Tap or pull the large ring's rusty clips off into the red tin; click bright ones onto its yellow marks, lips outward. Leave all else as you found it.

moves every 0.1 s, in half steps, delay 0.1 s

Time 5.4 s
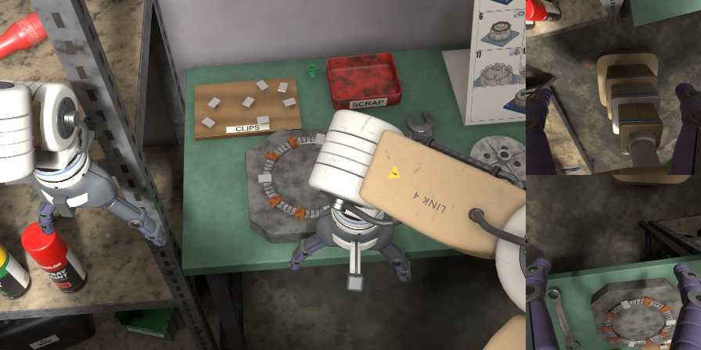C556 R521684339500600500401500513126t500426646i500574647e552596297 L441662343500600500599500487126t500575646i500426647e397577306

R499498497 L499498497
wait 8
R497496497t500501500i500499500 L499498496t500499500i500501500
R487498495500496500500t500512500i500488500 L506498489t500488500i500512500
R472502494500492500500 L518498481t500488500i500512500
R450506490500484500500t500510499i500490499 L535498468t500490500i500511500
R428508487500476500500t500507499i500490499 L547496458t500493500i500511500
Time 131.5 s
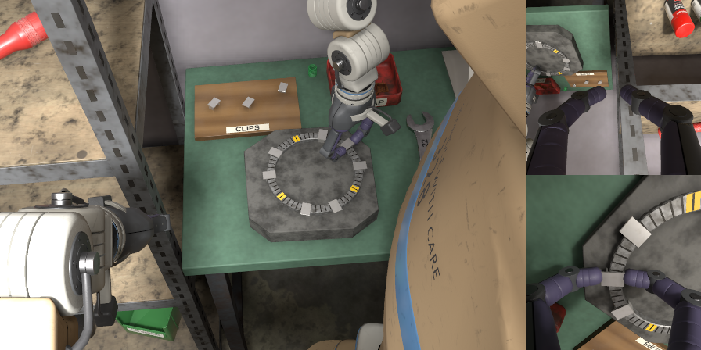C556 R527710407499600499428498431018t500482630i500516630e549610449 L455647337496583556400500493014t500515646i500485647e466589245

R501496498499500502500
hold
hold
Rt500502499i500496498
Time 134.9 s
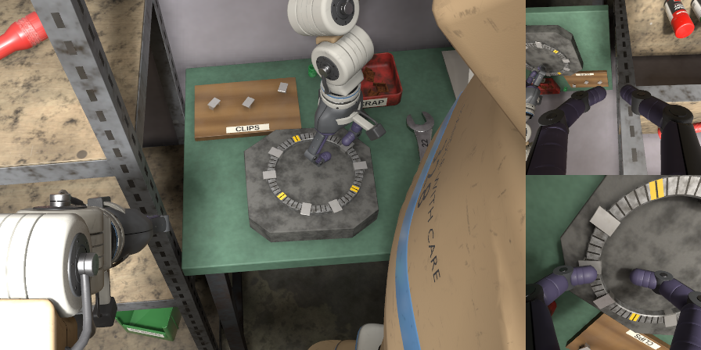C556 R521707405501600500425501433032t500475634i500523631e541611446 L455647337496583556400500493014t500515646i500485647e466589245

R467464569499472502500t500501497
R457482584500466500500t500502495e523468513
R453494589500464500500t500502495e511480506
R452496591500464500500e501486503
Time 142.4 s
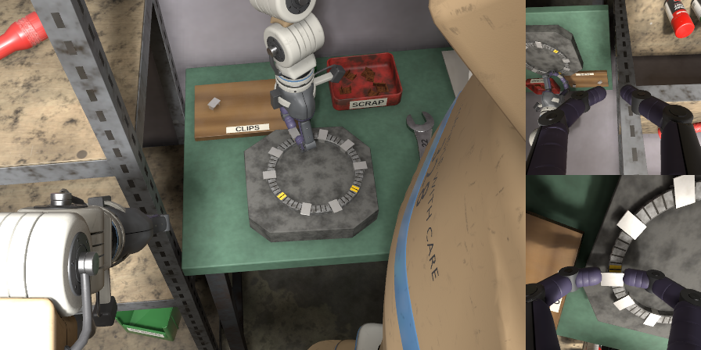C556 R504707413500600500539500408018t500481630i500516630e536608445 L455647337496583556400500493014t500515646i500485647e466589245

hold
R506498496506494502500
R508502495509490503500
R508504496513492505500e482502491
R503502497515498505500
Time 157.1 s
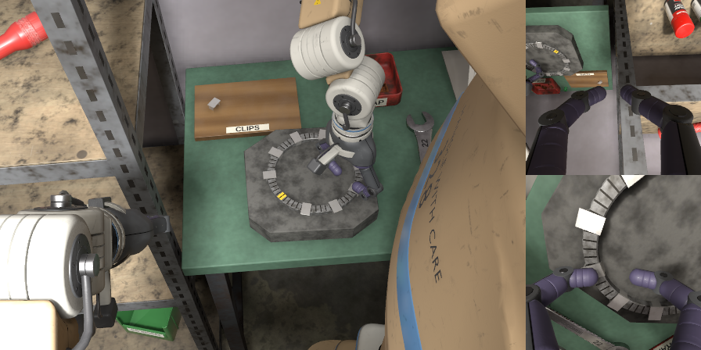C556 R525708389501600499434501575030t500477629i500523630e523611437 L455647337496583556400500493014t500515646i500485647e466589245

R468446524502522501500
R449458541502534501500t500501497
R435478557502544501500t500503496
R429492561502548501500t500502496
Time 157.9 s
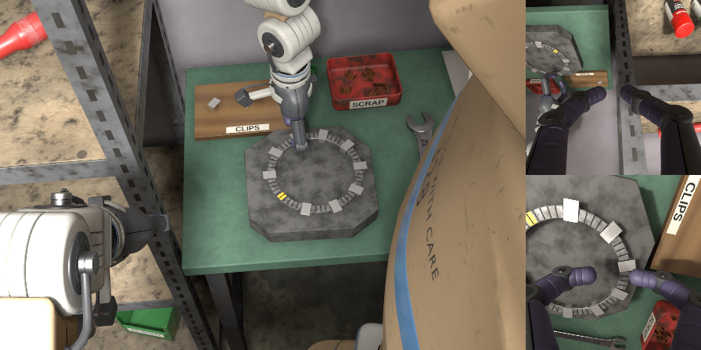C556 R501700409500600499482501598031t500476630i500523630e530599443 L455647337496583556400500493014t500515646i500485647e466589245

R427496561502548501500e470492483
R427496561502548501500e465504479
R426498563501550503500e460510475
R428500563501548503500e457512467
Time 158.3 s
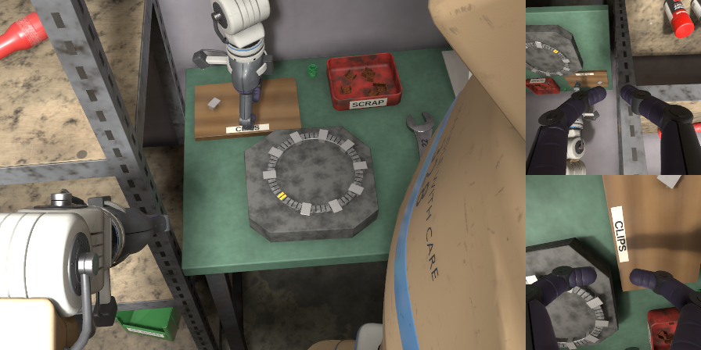C556 R484700424501600499519500598031t500476630i500523630e524598440 L455647337496583556400500493014t500515646i500485647e466589245

R429504561502546501500e449522452
R441524551502540501500
R457544536504530501500
R479544518504516501500
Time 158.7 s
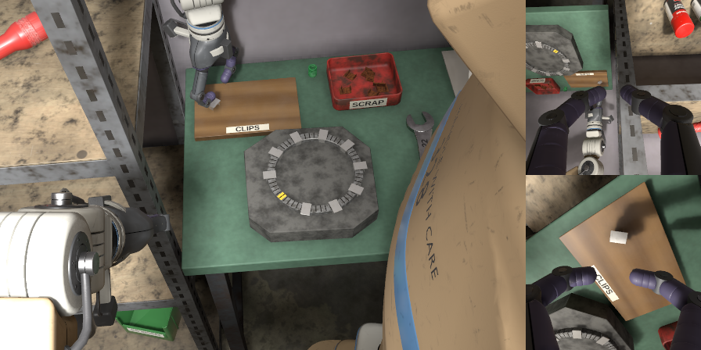C556 R467704438501600499554501584031t500476630i500523630e512606428 L455647337496583556400500493014t500515646i500485647e466589245

R495534502
R503518499
hold
hold
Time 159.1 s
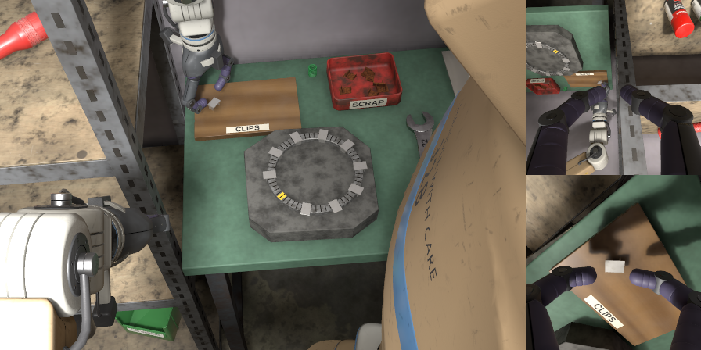C556 R465710440501600500557500582031t500476630i500523630e509611423 L455647337496583556400500493014t500515646i500485647e466589245

R506496496
hold
hold
hold
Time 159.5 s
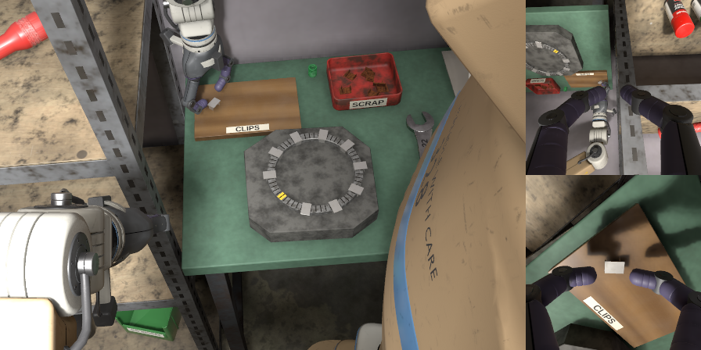C556 R465711440500600500557500582031t500476630i500523630e509611423 L455647337496583556400500493014t500515646i500485647e466589245

hold
R506494496
R508494496
hold
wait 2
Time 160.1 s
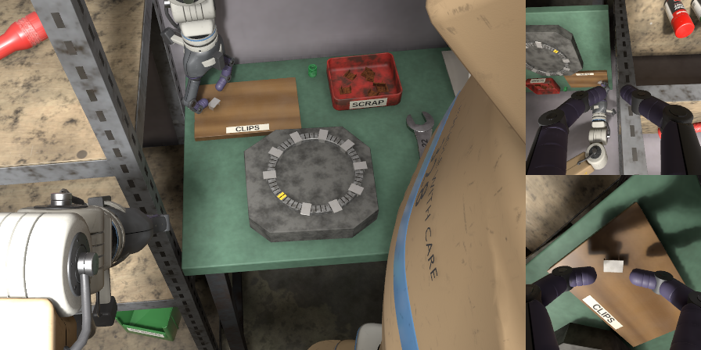C556 R465710440500600500557500582031t500476630i500523630e510610424 L455647337496583556400500493014t500515646i500485647e466589245

R504482495
R506468496500504500500
R506466496500532500500
R505472498500562500500
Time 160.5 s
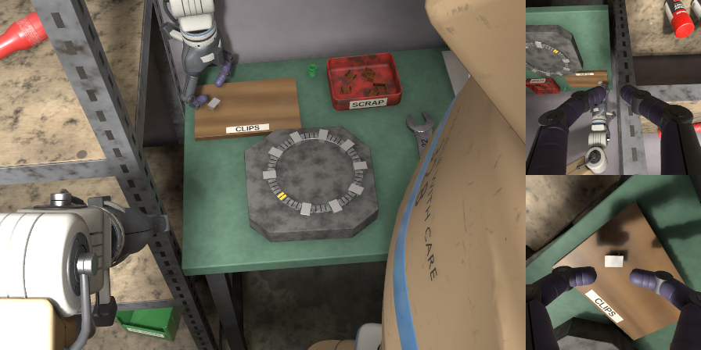C556 R465706439500600500565500576031t500476630i500523630e511607427 L455647337496583556400500493014t500515646i500485647e466589245

R505484498500580500500
R506492496500590500500
R504496495500596500500
R504496495500598500500
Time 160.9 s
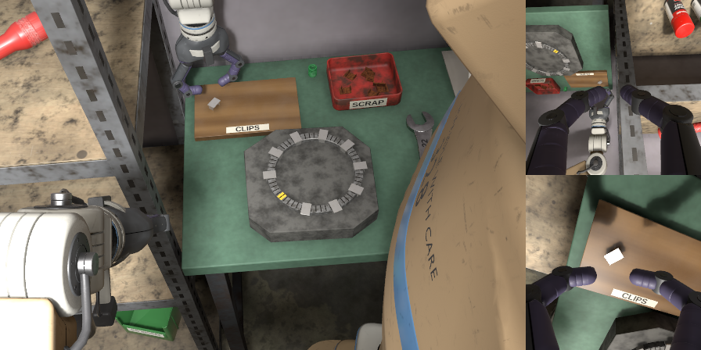C556 R465704440500600500596500529031t500476630i500523630e512608428 L455647337496583556400500493014t500515646i500485647e466589245

R504496495500598500500
R506496496501596498500
R505496498501596498500
R506496496502594501500
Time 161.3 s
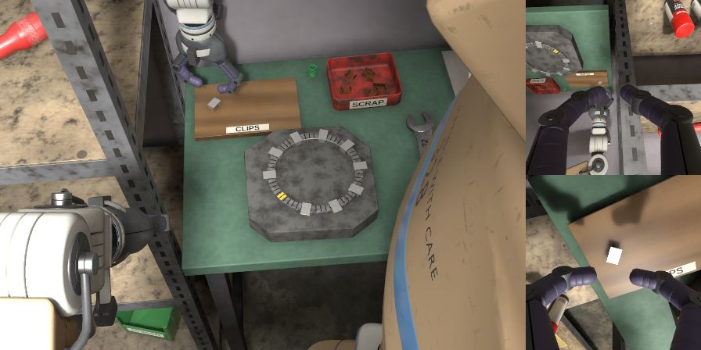C556 R465704440500600499590499456031t500476630i500523630e512611427 L455647337496583556400500493014t500515646i500485647e466589245

R506496496502596501500
R506496496500598500500
R504496495500596500500
R506496496500596500500
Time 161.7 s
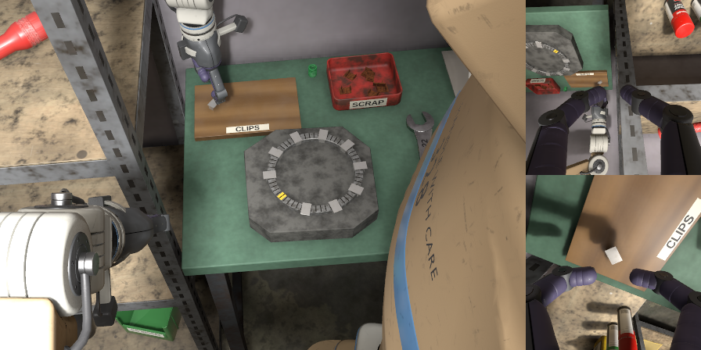C556 R465704440500600500538500408031t500476630i500523630e512613426 L455647337496583556400500493014t500515646i500485647e466589245

R506496496500598500500
R506496496502594501500
R506506496502586501500
R506514496500574500500
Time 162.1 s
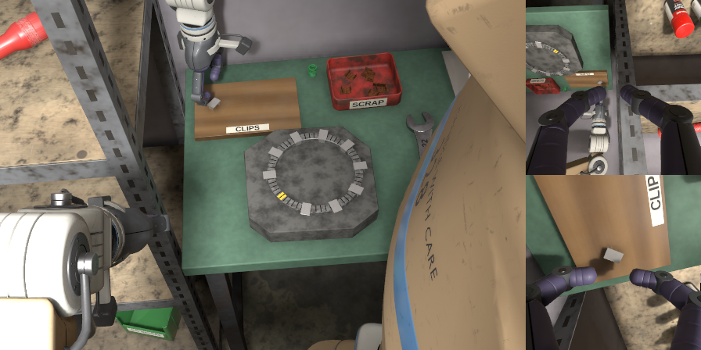C556 R465705440500600500467500406031t500476630i500523630e513615426 L455647337496583556400500493014t500515646i500485647e466589245

R505522493500542500500
R504522495
R506512496
hold
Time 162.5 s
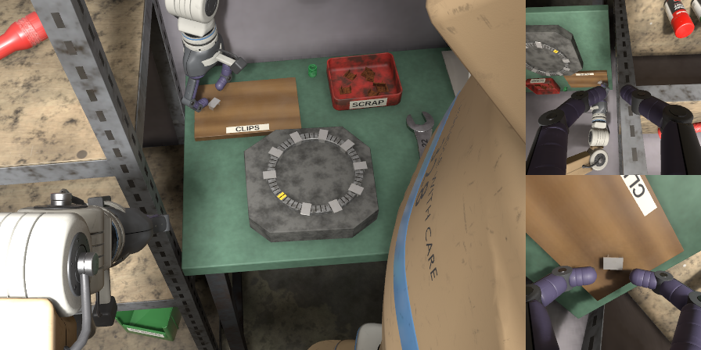C556 R465710440500600500443500418031t500476630i500523630e510617421 L455647337496583556400500493014t500515646i500485647e466589245

R506496496500500500500
R506494496
hold
hold
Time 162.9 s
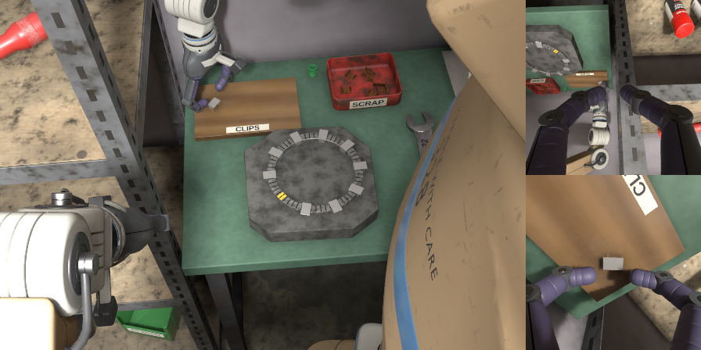C556 R465710440500600500443500418031t500476630i500523630e508617418 L455647337496583556400500493014t500515646i500485647e466589245

hold
hold
Re505502508 L503496497
Re513506517
R508492495e514514520 Le501506504
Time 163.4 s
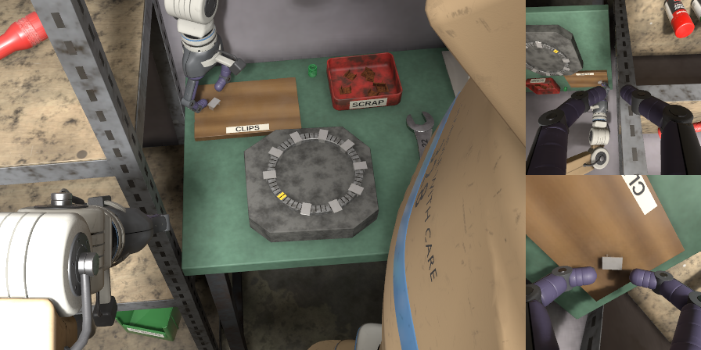C556 R465710440500600500443500418031t500476630i500523630e510618421 L455647337496583556400500493014t500515646i500485647e466589245

Re512518519 Le501510504
Re510520519 Le501512504
Re505520515 Le502512505
R506496496e502520511 Le502512505
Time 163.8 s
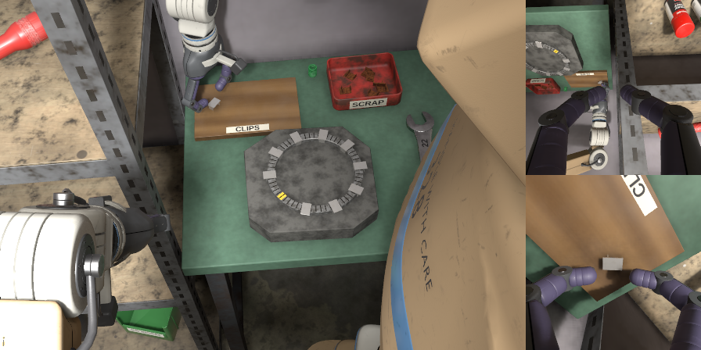C556 R465710440500600500443500418031t500476630i500523630e513621425 L455647337496583556400500493014t500515646i500485647e466591245

Re500516506 Le502512505
Re497512501 Le502510505
L503498497
hold
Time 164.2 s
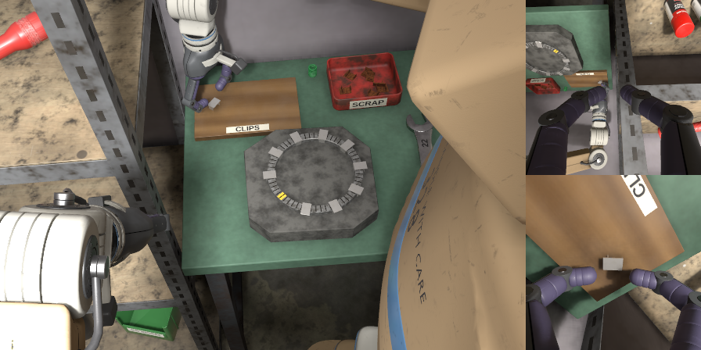C556 R465710440500600500443500418031t500476630i500523630e514625428 L455647337496583556400500493014t500515646i500485647e466593245

hold
hold
hold
R506512496503500499500
R508526496505500498500
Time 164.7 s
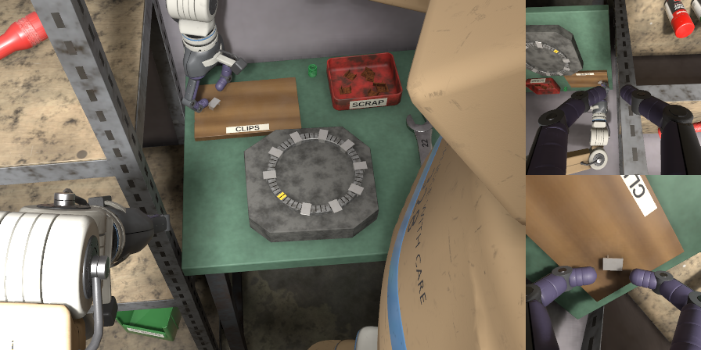C556 R465710440500600500443500418031t500476630i500523630e514625428 L455647337496583556400500493014t500515646i500485647e466594245

R506526496
R503518497
R505508498
R506502496t500505500i500495500
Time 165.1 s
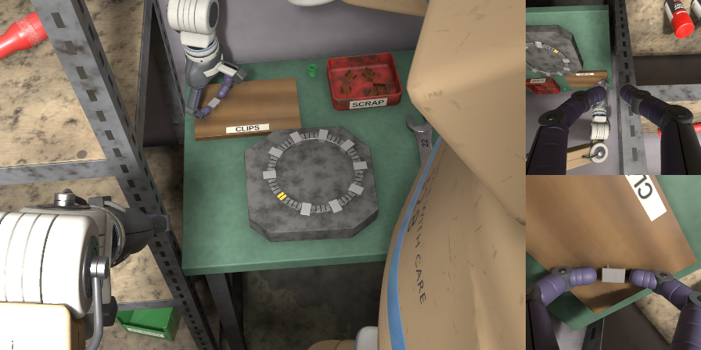C556 R466716440501600502443502418031t500476630i500523630e513628426 L455647337496583556400500493014t500515646i500485647e466594245

R506500496i500496501
Ri500496501
Rt500502500i500496501 L501498498
Rt500502500i500496501
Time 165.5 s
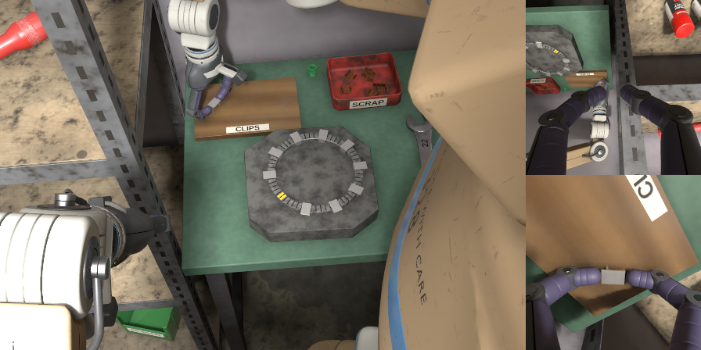C556 R466716440501600502443502418023t500480630i500520630e513628425 L455647337496583556400500493014t500515646i500485647e466594245

Rt500503500i500496501
Rt500499500i500499500
Rt500501499i500497499
R507498498t500502498i500495498
R507484498
R506466496t500503499i500495499
